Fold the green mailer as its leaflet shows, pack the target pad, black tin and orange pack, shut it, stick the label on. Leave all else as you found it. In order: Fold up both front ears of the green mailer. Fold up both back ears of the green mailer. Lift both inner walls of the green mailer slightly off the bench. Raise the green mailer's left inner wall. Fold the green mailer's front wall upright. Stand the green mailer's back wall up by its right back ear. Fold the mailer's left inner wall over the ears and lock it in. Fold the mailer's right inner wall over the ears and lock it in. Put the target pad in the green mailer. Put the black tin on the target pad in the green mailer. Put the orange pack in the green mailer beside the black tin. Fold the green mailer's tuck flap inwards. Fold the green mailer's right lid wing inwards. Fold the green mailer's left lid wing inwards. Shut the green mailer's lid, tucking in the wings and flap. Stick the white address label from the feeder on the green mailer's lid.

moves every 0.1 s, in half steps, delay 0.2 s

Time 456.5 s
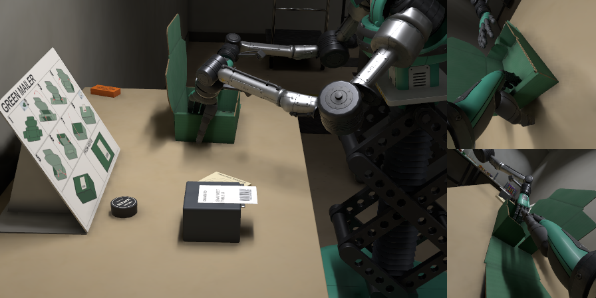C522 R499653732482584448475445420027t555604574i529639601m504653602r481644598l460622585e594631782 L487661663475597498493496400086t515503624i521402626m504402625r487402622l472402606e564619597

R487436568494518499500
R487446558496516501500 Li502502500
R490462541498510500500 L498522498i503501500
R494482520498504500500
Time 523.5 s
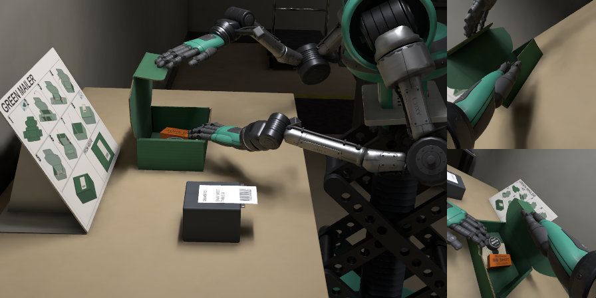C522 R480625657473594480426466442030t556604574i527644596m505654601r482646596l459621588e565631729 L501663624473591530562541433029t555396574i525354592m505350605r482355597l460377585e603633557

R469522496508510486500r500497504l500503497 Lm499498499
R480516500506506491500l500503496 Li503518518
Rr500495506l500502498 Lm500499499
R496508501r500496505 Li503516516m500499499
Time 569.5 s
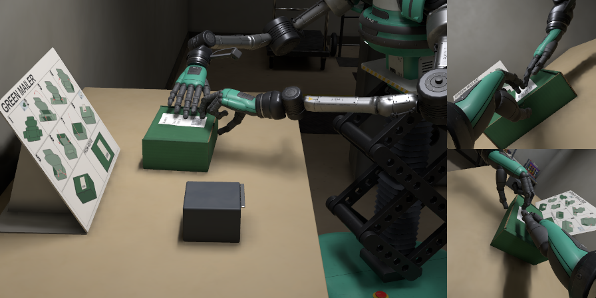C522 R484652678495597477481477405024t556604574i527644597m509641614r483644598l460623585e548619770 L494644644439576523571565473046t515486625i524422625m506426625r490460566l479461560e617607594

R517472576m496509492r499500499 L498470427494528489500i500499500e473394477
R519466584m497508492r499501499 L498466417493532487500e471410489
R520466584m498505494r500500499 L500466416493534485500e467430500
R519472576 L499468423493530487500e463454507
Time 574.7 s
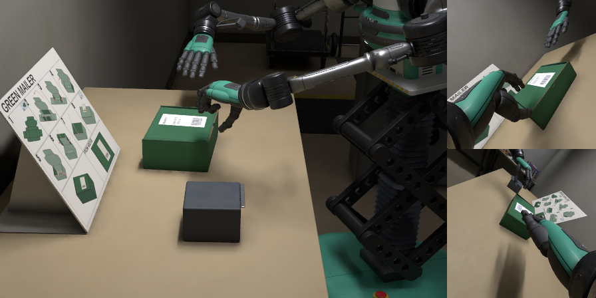C522 R487639709495597478481477405029t556604574i526641600m504654602r482645598l460623585e555616795 L495632618462585536564552443050t515486625i524421625m506421625r490460566l479461560e605579590

hold
hold
hold
hold
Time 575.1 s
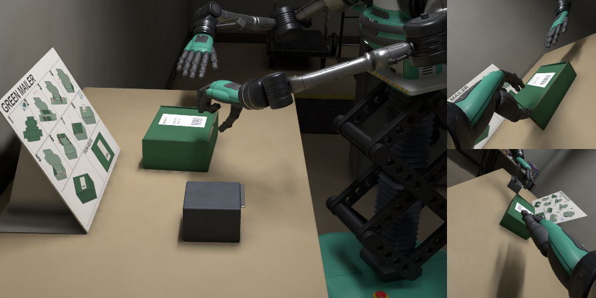C522 R487639709495597478481477405029t556604574i526641600m504654602r482645598l460623585e555616795 L495632618461585535564552443050t515486625i524421625m506421625r490460566l479461560e605579590

hold
hold
hold
hold
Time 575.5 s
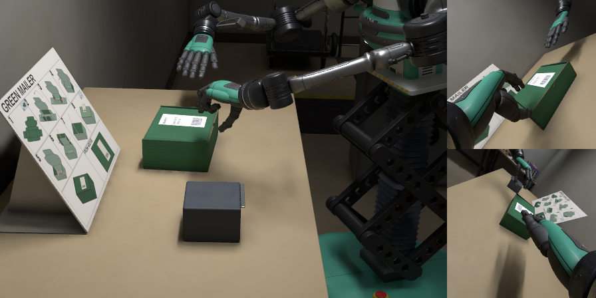C522 R487639709495597478481477405029t556604574i526641600m504654602r482645598l460623585e555616795 L495632618461585535564552443050t515486625i524421625m506421625r490460566l479461560e605579590

done
